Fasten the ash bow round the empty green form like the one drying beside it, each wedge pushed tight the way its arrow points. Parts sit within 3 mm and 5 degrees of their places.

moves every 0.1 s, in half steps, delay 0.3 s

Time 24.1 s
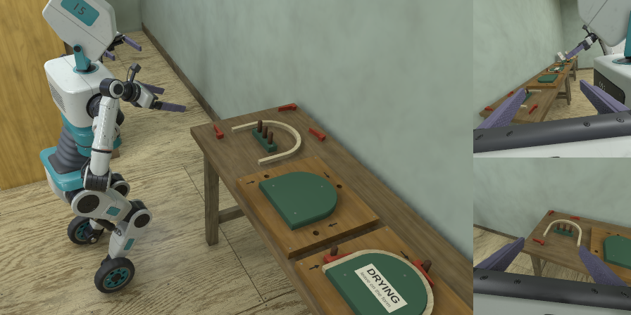C538 R446703593563550560565508425128e391734516 L384705693571507430429501429128e323774745

hold
R500494500 L500494500
R500480500e500480500 L500480500e501480503
R500464500e500464500 L500464500e500464500
R500454500e503454499 L500454500e502454501
R500452500e504454500 L500452500e503452504
R500458500e500458500 L500458500e500458500
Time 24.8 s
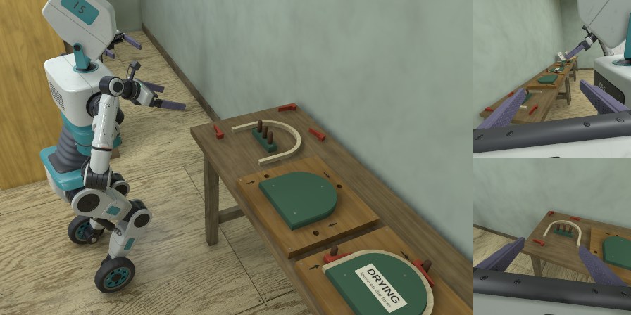C538 R446700593563550560565508425128e391732516 L384702693571507430429501429128e323772746

R500472500e490470501 L500472500e494472490
R500488500 L500488500
hold
hold
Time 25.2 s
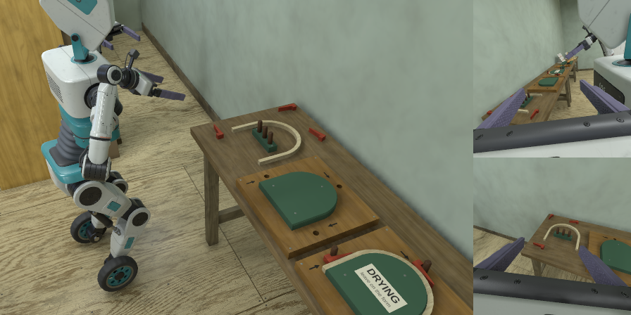C538 R446691593563550560565508425128e392722516 L384693693571507430429501429128e324762746

hold
hold
hold
B500500497
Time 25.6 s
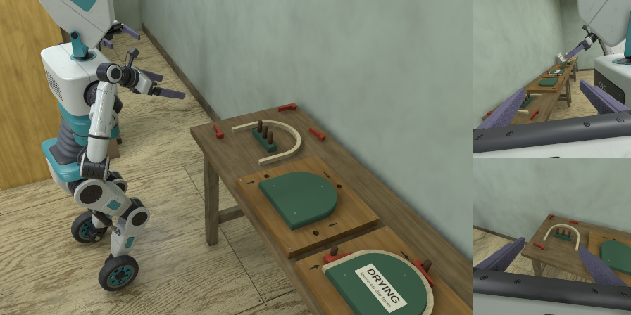C538 R446690593563550560565508425128e391720516 L384691694571507430429501429128e323761745

B500500492
B500500486
B500500480
B500500475
R498500499 B501500470
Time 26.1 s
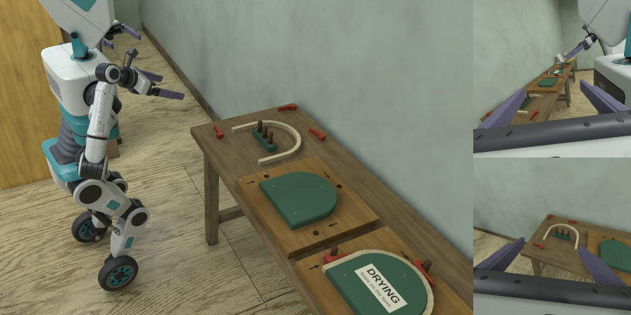C538 R446690592564550559564508424128e389720515 L384691693570507429429501430128e324760745

B501500465
B501500459
L501500498 B500500454
B500500450
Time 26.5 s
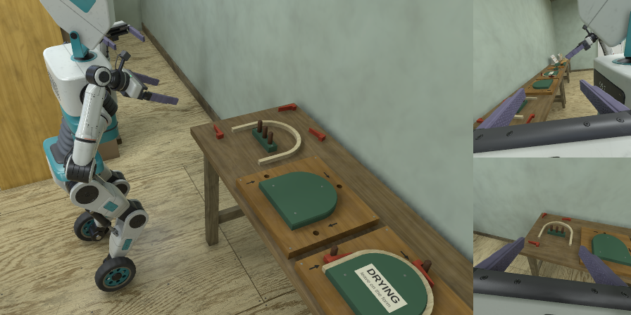C538 R442690583569550553558508419128e381720512 L389691689564507423423501436128e333760746

B501500446
R501500498 B501500442
B501500438
B501500434
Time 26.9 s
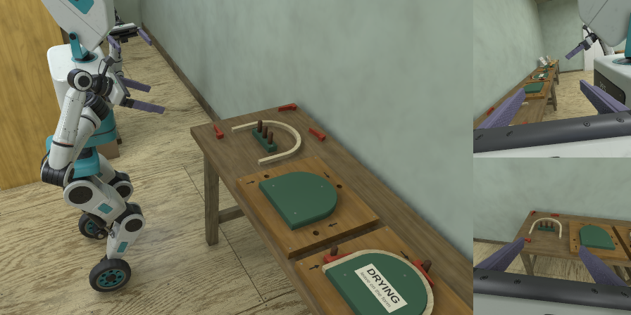C538 R433690568576550543545508411128e364720507 L397691681552507415415501448128e348760746

B501500430
R500500500 B501500427
B501500425
B501500423
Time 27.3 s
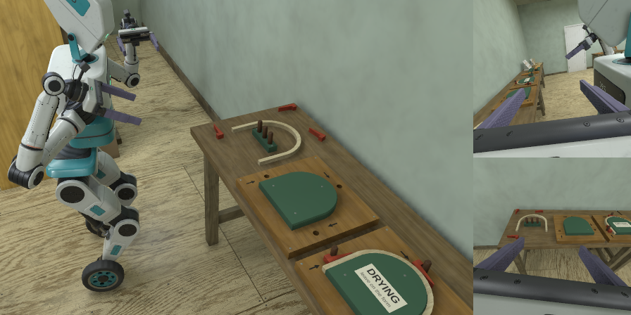C538 R420690551582550527527508404128e340720505 L406691669534507406406501466128e370760742

B501500420
B501500418
B501500417
B501500416
